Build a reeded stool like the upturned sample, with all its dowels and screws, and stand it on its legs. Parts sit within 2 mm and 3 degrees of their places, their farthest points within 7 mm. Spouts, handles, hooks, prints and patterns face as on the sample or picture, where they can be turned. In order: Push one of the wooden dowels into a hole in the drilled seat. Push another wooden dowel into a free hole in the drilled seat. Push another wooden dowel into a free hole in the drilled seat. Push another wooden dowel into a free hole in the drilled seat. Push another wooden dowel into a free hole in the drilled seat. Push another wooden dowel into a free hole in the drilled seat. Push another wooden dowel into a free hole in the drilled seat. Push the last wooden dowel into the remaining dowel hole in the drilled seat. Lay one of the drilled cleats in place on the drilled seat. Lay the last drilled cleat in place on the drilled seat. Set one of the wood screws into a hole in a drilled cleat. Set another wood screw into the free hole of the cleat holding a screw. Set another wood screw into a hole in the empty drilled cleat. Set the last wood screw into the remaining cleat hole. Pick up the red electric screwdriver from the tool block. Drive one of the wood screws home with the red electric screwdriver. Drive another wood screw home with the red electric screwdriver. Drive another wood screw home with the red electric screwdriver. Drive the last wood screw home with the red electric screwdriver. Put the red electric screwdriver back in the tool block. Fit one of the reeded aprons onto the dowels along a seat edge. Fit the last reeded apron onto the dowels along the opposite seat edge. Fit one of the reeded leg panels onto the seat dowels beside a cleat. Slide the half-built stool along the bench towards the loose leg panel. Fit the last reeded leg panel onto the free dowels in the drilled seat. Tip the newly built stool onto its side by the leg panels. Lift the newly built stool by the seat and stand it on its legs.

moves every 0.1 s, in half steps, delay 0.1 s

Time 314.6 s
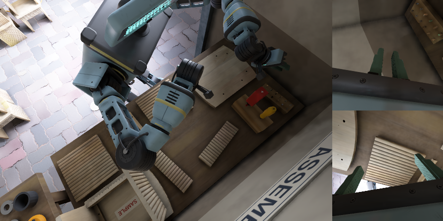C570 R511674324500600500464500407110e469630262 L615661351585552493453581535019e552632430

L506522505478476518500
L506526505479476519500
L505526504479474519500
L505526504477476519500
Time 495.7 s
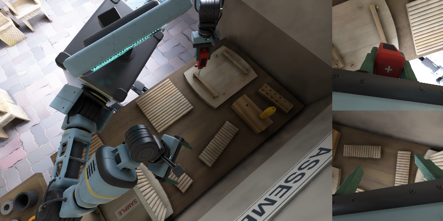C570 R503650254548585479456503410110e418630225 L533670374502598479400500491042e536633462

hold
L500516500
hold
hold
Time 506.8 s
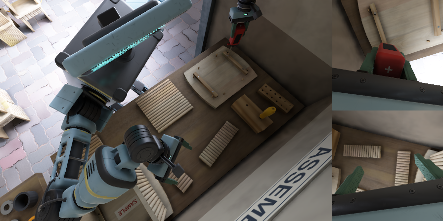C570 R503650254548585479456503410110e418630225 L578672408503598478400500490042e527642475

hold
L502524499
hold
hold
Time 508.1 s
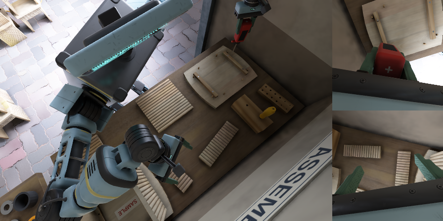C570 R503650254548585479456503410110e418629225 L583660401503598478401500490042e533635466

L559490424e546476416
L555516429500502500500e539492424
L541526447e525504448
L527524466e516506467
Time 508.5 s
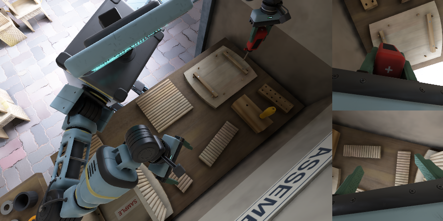C570 R504650254548585479456503410110e418630225 L594661386501598479400500492042e542633450

L514514485e505502487
hold
hold
hold
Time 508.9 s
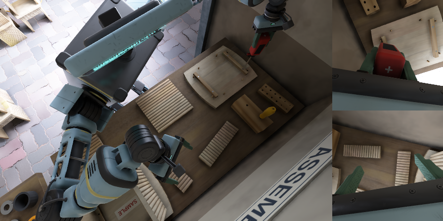C570 R504650254548585479456503410110e418630225 L596663384502598479400500491042e543633448

L500508500
L499516498498500501500
L499518498
L499516498
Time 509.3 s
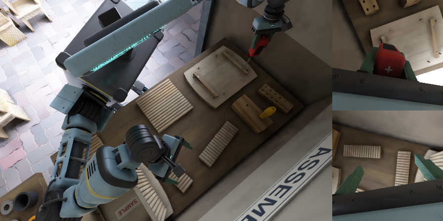C570 R504650254548585479456503410110e418630225 L596666384501598478400500491042e543634448

L498512501
L498510501
L500510500
L501510502
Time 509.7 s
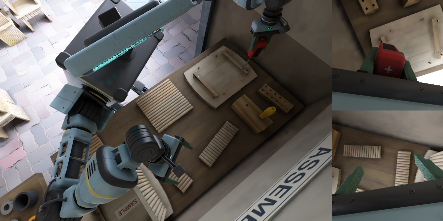C570 R504650254548585479456503410110e418630225 L596669384502598478400500491042e543636449

L501512502
L501516502
L501518502
L501516502
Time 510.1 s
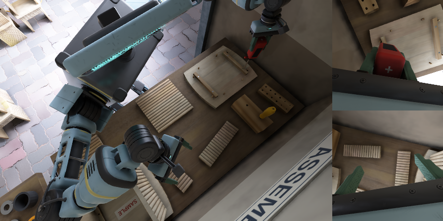C570 R503650254548585479456503410110e418630225 L596670384502597478400500491042e543636450

hold
L500516500
hold
L502518499
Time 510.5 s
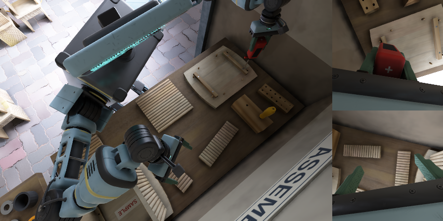C570 R503650254548585479456503410110e418630225 L596670384502598478400500491042e542636450

hold
L502518499
hold
L502518499
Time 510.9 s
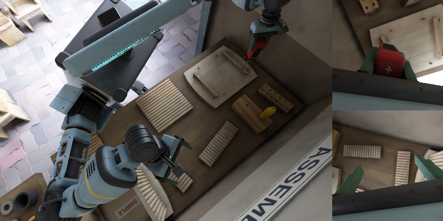C570 R503650254548585479456503410110e418630225 L596670384502598478400500491042e543636450

L502518499
L502520499
hold
hold
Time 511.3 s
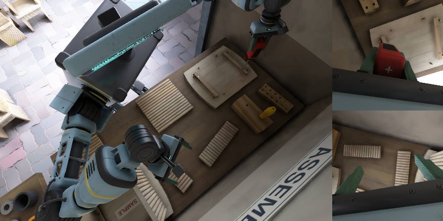C570 R503650254548585479456503410110e418630225 L596670384502598478400500491042e543636450

L502520499
hold
L500520500
hold
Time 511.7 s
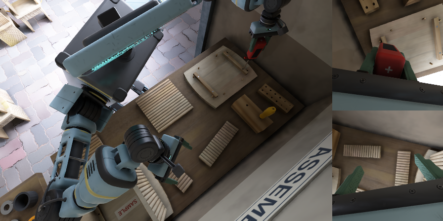C570 R503650254548585479456503410110e418630225 L596671384502598478400500491042e542637450

hold
L502518499
hold
hold
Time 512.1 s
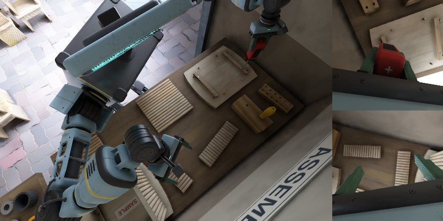C570 R503650254548585479456503410110e418630225 L596671384502598478400500491042e543637450

L502518499
hold
L502520499
hold
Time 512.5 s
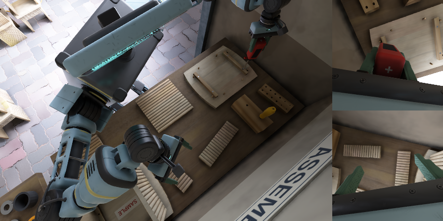C570 R503650254548585479456503410110e418630225 L596671384502598478400500491042e543637450

L500520500
L502522499
L502522499
L502522499
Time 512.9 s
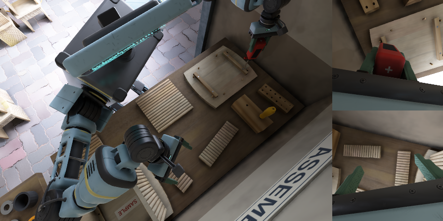C570 R503650254548585479456503410110e418630225 L596671384502598478400500490042e543637450

L502524499
hold
L502524499
L502526499
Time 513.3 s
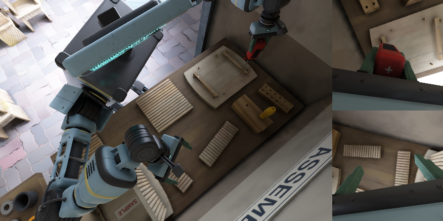C570 R503650254548585479456503410110e418630225 L596672384502598478400500490042e543637450

hold
L502526499
L502526499
L502528499
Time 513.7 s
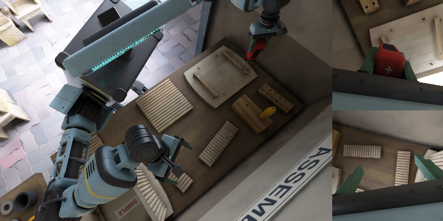C570 R503650254548585479456503410110e418630225 L596672384502598478400500490042e543637450

hold
L502528499
L502530499
hold
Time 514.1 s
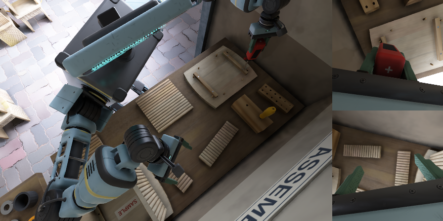C570 R503650254548585479456503410110e418630225 L595672384503598478401500490042e542637450

hold
hold
hold
hold
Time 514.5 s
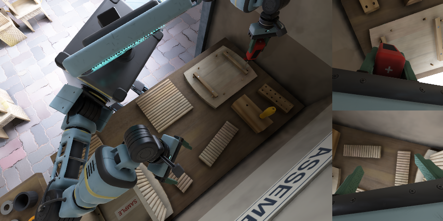C570 R503650254548585479456503410110e418630225 L596673384503598478401500490042e542638450

hold
hold
L502528499
hold
hold
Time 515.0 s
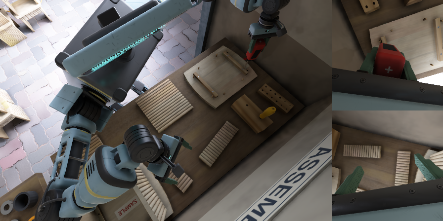C570 R503650254548585479456503410110e418630225 L596673384503597478401500489042e542638450

hold
hold
L500508500
L500484497500502500500
L498456484500496500500e501474484
